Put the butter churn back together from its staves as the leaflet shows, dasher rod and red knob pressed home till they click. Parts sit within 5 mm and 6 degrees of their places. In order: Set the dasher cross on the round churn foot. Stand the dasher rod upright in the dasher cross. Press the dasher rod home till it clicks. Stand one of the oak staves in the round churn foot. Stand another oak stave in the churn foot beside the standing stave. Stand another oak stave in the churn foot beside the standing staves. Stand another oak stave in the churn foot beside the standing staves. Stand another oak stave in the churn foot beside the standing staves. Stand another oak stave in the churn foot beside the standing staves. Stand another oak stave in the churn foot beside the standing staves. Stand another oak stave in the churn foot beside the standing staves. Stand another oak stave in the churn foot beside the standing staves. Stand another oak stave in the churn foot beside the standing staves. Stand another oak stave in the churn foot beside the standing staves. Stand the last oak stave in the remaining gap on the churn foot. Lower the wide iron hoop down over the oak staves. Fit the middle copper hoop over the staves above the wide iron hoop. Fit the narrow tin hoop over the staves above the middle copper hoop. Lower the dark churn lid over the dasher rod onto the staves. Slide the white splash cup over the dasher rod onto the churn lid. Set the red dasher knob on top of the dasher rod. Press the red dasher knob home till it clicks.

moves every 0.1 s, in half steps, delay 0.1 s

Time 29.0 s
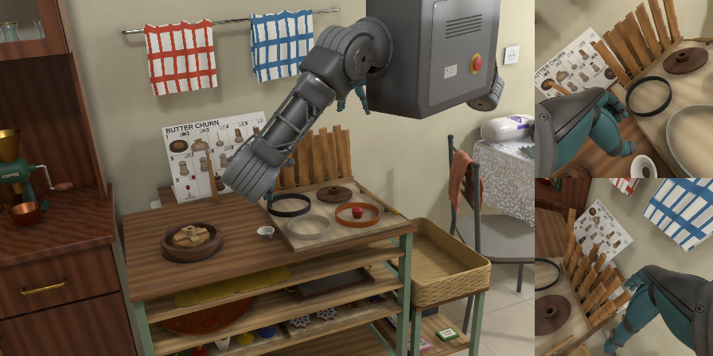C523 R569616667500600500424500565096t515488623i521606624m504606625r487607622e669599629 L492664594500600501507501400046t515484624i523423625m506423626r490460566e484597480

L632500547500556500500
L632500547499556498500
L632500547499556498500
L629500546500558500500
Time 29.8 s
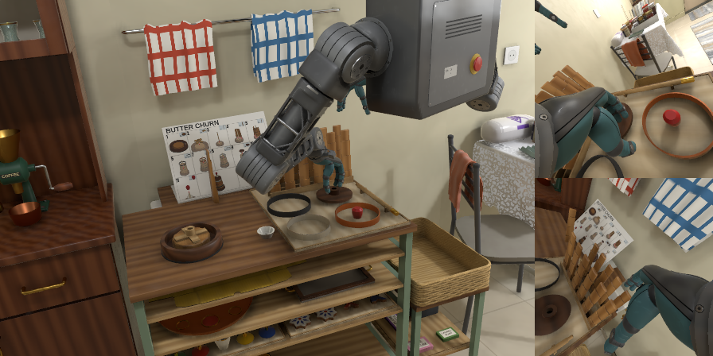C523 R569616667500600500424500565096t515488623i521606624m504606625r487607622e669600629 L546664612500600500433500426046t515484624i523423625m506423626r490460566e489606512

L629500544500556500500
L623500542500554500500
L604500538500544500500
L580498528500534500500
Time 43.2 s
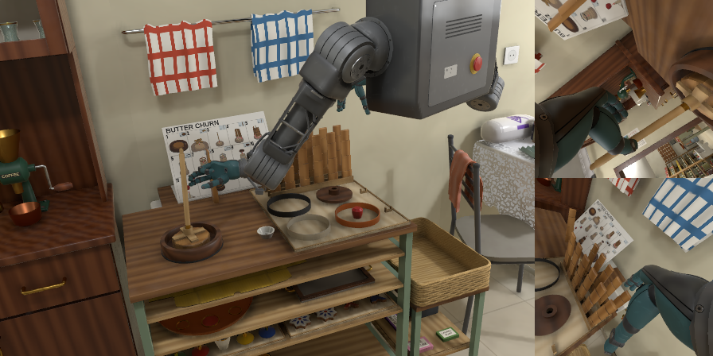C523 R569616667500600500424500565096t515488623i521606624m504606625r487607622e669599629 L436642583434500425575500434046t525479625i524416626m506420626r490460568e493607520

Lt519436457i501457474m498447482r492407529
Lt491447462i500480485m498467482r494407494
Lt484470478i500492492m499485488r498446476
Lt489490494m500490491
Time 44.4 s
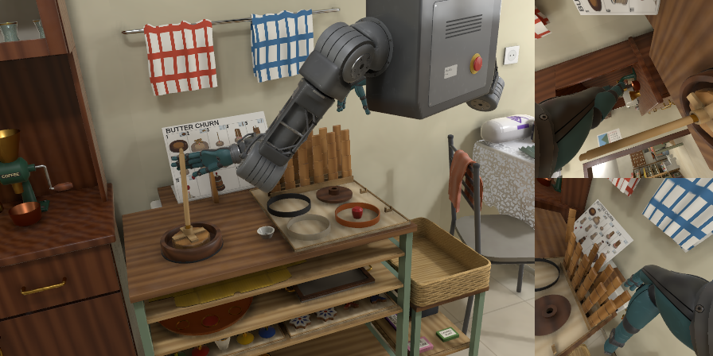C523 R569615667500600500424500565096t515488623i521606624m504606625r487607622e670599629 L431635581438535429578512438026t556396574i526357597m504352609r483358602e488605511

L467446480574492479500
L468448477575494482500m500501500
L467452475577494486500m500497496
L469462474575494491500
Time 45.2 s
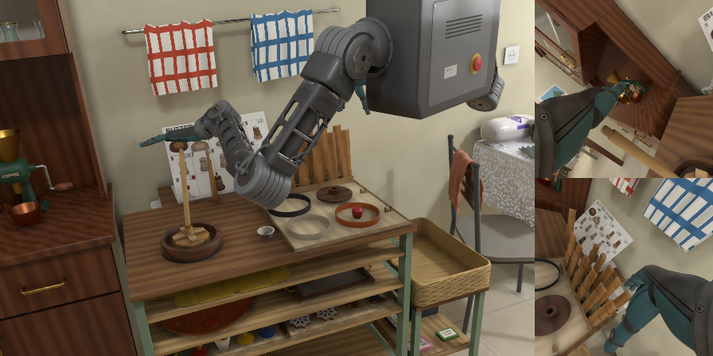C523 R569616667500600500424500565096t515488623i521606624m504606625r487607622e670599629 L420619575454589492586542471027t555396574i526357597m504350606r483358601e491604485

L493534494518498501500
L497534497
L499522498m500501500
Lm500497496
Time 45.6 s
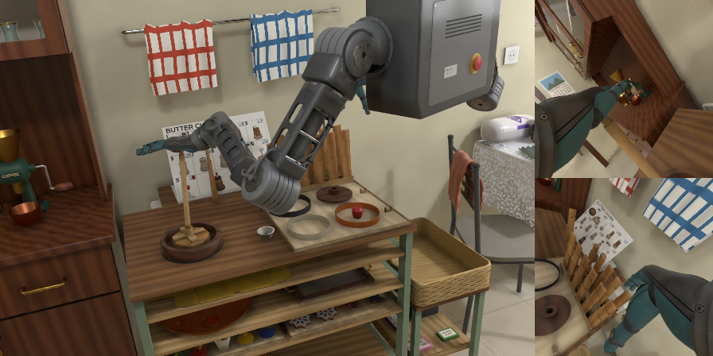C523 R569616667500600500424500565096t515488623i521606624m504606625r487607622e670599629 L418624574454588509587547482027t555396574i526357597m504350606r483358601e495605480

L500500500500500500500
hold
hold
hold
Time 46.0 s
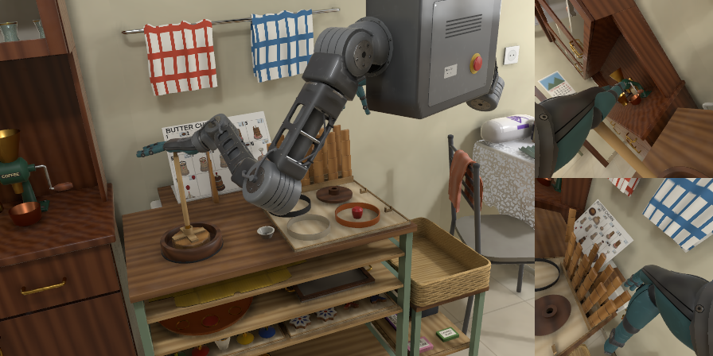C523 R569616667500600500424500565096t515488623i521606624m504606625r487607622e670599629 L418625574454588509586547482027t555396574i526357597m504350607r483358601e495605480

hold
L500504500
L500508500
L501514502
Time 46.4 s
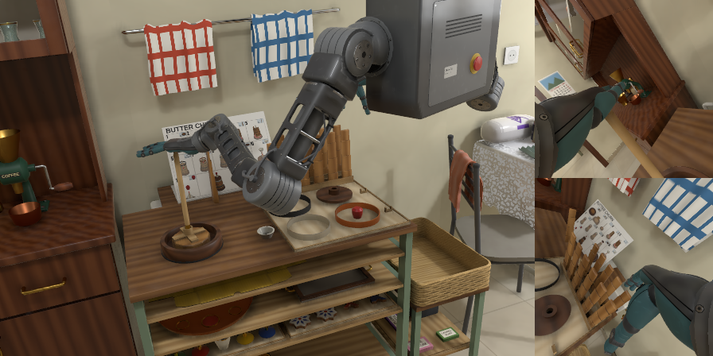C523 R569616667500600500424500565096t515488623i521606624m504606625r487607622e670599629 L418625574454588509586547482027t555396574i526357597m504350607r483358601e495605480

L502516499
L502518499
L504518498
L504520498
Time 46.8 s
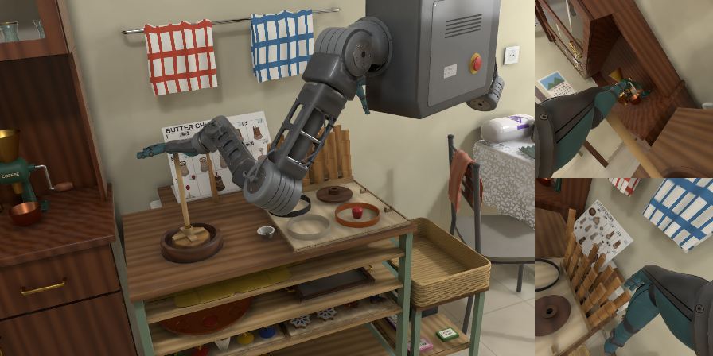C523 R569615667500600500424500565096t515488623i521606624m504606625r487607622e670599629 L417626574454588510586547482027t555396574i526357597m504350607r483358601e496606481

L504522498
hold
L504522498
L504524498
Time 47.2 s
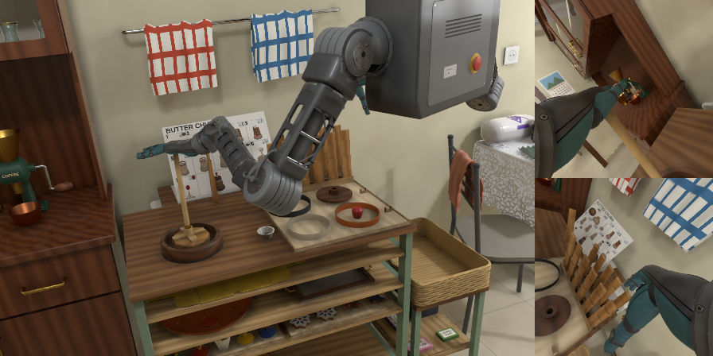C523 R569616667500600500424500565096t515488623i521606624m504606625r487607622e670599629 L417626574454588510586547482027t555396574i526357597m504350607r483358601e496606481

hold
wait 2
L504490498
L504472498
L503438501500502500500
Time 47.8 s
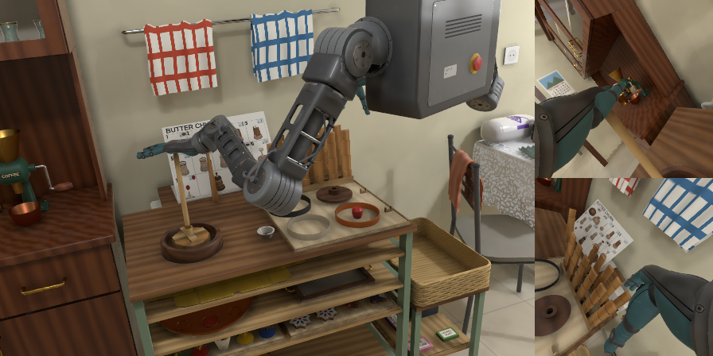C523 R569616667500600500424500565096t515488623i521606624m504606625r487607622e670599629 L418625574455589509587546482027t555396574i526357597m504350607r483358601e495606481

L503412503499506498500
L512406508497516493500e461466491
L522424515494528485500
L535446520489542479500
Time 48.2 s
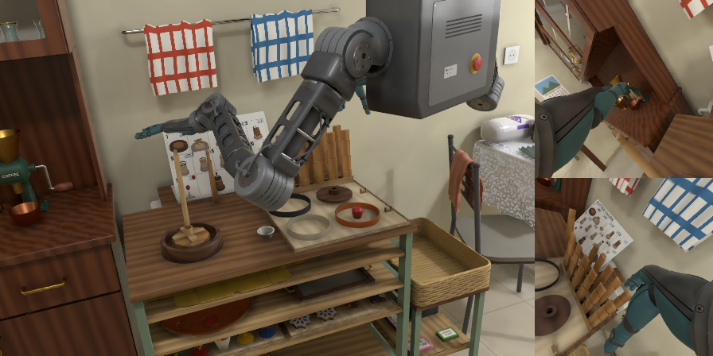C523 R569615667500600500424500565096t515488623i521606624m504606625r487607622e669599629 L419611575457590511587544477027t555396574i526357597m504350606r483358601e491602480

L544462526486552473500
L551470532483558470500
L550474535480560469500
L550476535481560471500
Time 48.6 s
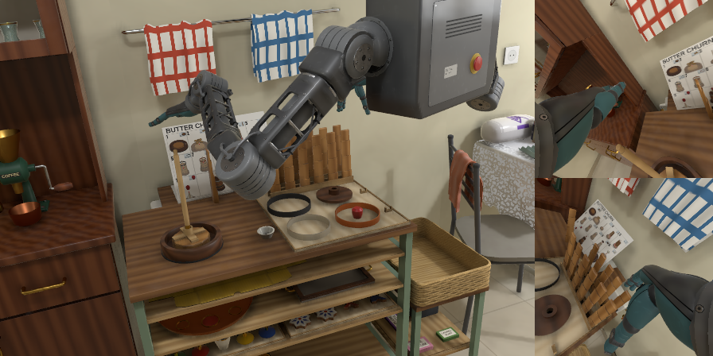C523 R569616667500600500424500565096t515488623i521606624m504606625r487607622e670599629 L430602581480597511577523440027t555396574i526357597m504350606r483358601e482593478

L547478532482554475500
L537484525485542480500
L526490519487530486500
L516494511492518492500
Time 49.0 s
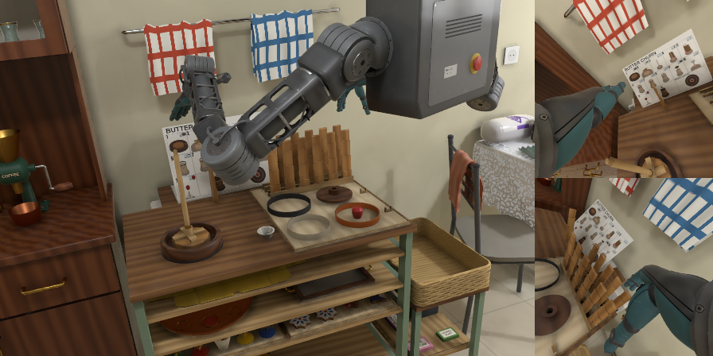C523 R569616667500600500424500565096t515488623i521606624m504606625r487607622e670599629 L439599586496600503556505417027t555396574i526357597m504350606r483358601e474586483

hold
hold
L500502500
hold
hold
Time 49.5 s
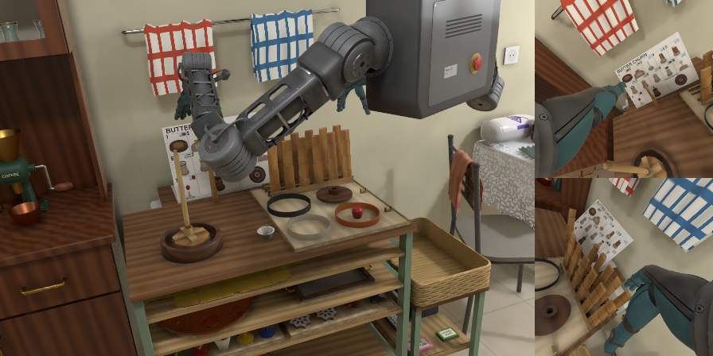C523 R569615667500600500424500565096t515488623i521606624m504606625r487607622e670599629 L441598587500600500549500413027t555396574i526357597m504350606r483358601e473585485

hold
B502506502
B506516505
B511528508
B515538511
B519547514
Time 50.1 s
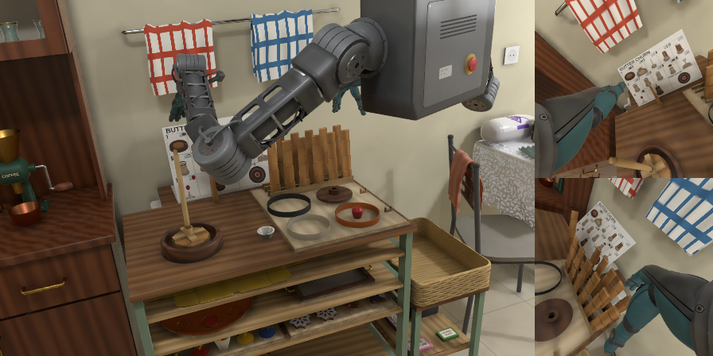C523 R562616665500600500423500564096t515488623i521606624m504606625r487607622e663599628 L435598583500600500550500414027t555396574i526357597m504350606r483358601e468586482

B522555517
B525561519
B528563520
B530564520
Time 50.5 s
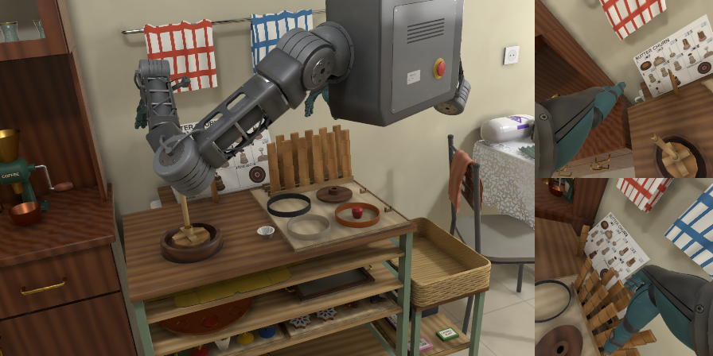C523 R535616656500600500420500560096t515488623i521606624m504606625r487607622e637599624 L411598569500600500554500416027t555396574i526357597m504350606r483358601e449586469

B530563519
B529559518
B527553517
B523546515
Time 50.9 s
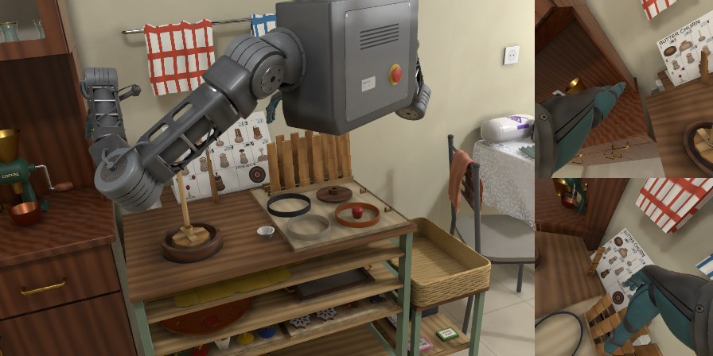C523 R504616647500600500417500556096t515488623i521606624m504606625r487607622e605599619 L385598553500600500558500419027t555396574i526357597m504350606r483358601e426586454

B520537512
B515527509
B509517506
hold
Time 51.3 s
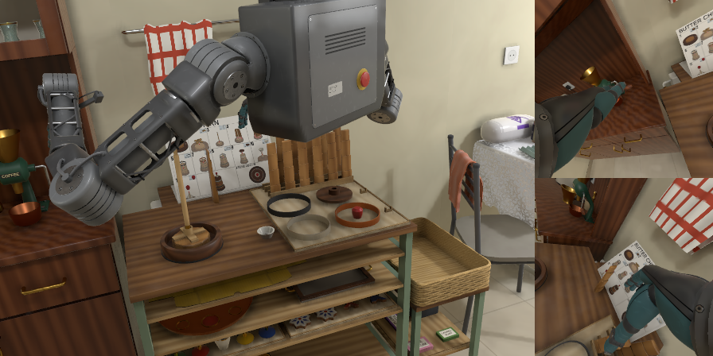C523 R480616639500600500415500553096t515488623i521606624m504606625r487607622e584599615 L365598541500600500561500421027t555396574i526357597m504350606r483358601e411586444

hold
hold
hold
hold
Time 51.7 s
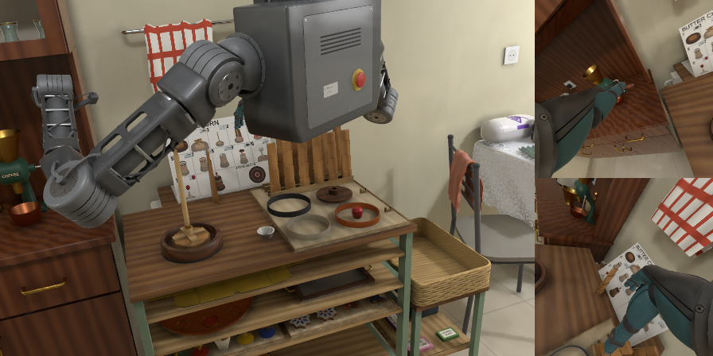C523 R477615638500600500415500553096t515488623i521606624m504606625r487607622e582599615 L362598539500600500562500422027t555396574i526357597m504350606r483358601e410586443

hold
hold
hold
R500494500 L500494500
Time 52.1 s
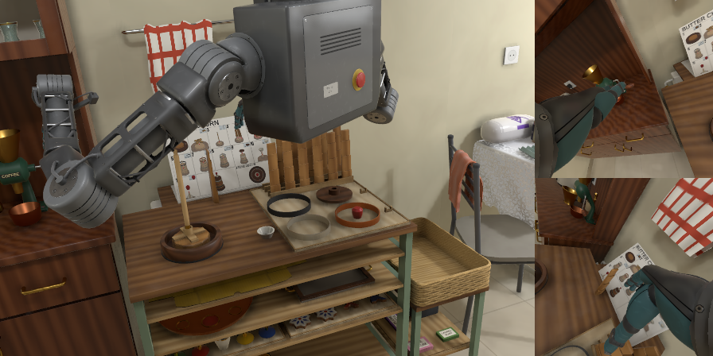C523 R477616638500600500415500553096t515488623i521606624m504606625r487607622e582599615 L362598539500600500562500422027t555396574i526357597m504350606r483358601e410586443

R500480500e500482500 L500482500e500482500
R500464500e500464500 L500464500e500464500
R500450500e498452501 L498448501e498452501
R500450500e499454503 L500448500e498452501
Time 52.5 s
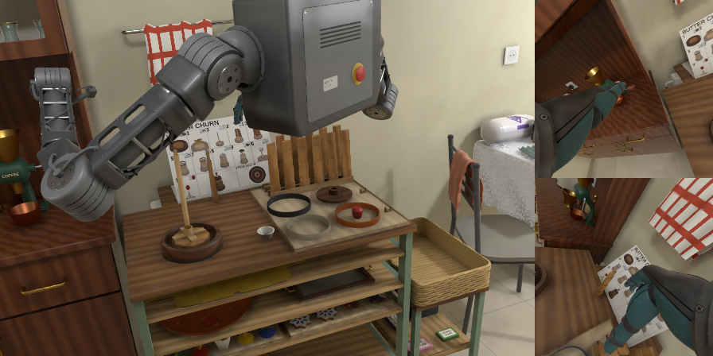C523 R477610638500600500415500553096t515488623i521606624m504606625r487607622e582596615 L362593539500600500562500422027t555396574i526357597m504350606r483358601e409582443

R500450500e499454503 L500450500e498454501
R500454500e498456501 L500454500e500456500
R500456500e500456500 L500456500e500458500
R500456500e500456500 L500458500e500456500
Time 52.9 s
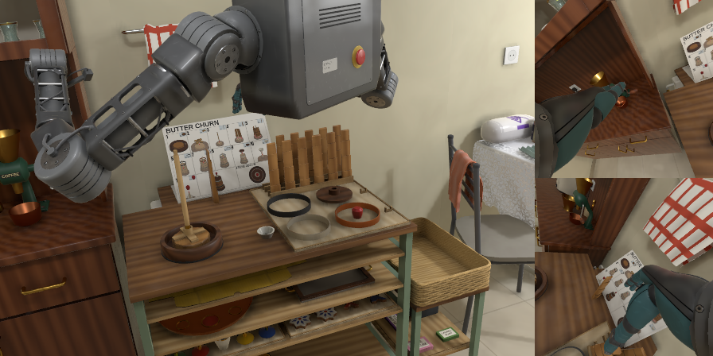C523 R477600637500600500415500553096t515488623i521606624m504606625r487607622e581587615 L362583538500600500562500422027t555396574i526357597m504350606r483358601e409573443

R500460500e502456499 L500460500e502458499
R500472500e504460494 L500470500e504462498
R500488500 Le504478498
hold
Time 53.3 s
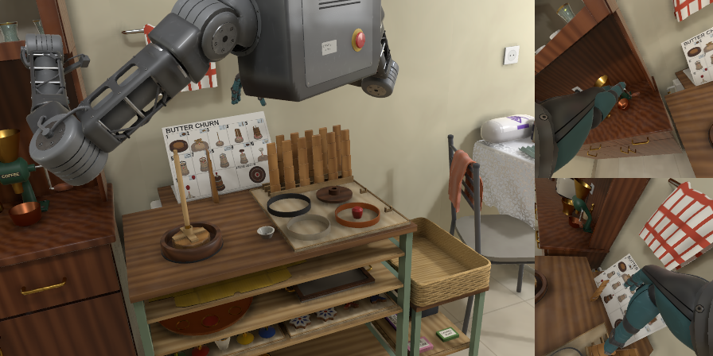C523 R477593638500600500415500553096t515488623i521606624m504606625r487607622e582578615 L362576539500600500562500422027t555396574i526357597m504350606r483358601e409564443

hold
hold
hold
hold
hold
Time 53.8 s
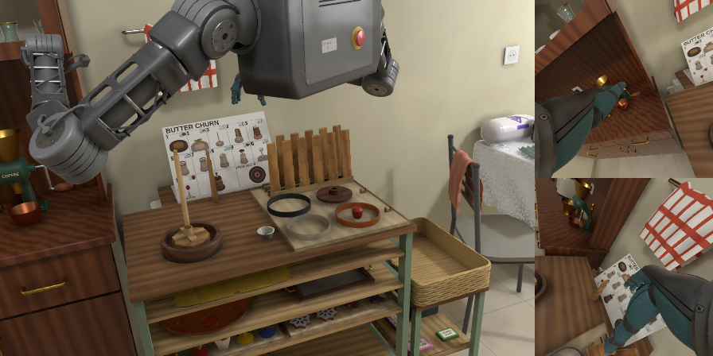C523 R477593637500600500415500553096t515488623i521606624m504606625r487607622e582577615 L362576539500600500562500422027t555396574i526357597m504350606r483358601e410563443

Ri501500500r500489501
Ri502500500m501500500r500458494
Ri502500500m502500500r502437467
Rm502500500r503451448
Rr502480459
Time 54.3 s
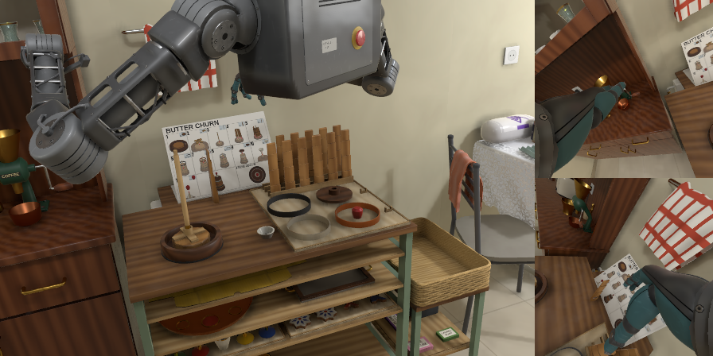C523 R477593637500600500415500553096t515488623i523605624m505606625r488560612e582577615 L362576538500600500562500422027t555396574i526357597m504350606r483358601e410563443

Rr501497481
Rr500499493
Rt500501500i501499500m500499500r500500495
R489508505500494500500t500512501i500485501m500488500
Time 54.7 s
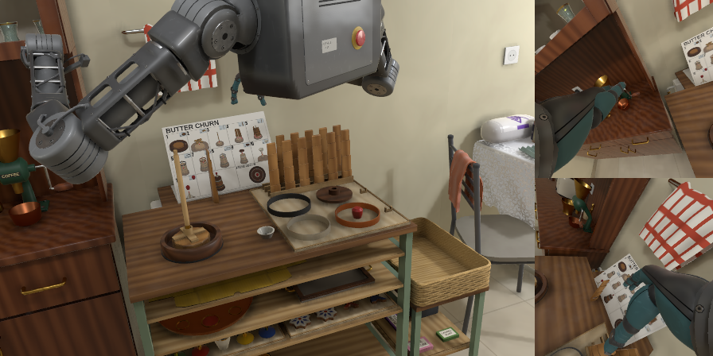C523 R477593637500600500415500553096t515488623i523605624m506606625r490539569e582577615 L362576538500600500562500422027t555396574i526357597m504350606r483358601e410563443

R472522510501482502500i500485501
R446540517502468504500t500514501i500487500m500488500
R426558521500456504500t500511500i500489500m500488500
R412568528500448504500t500512500i500488500m500488500
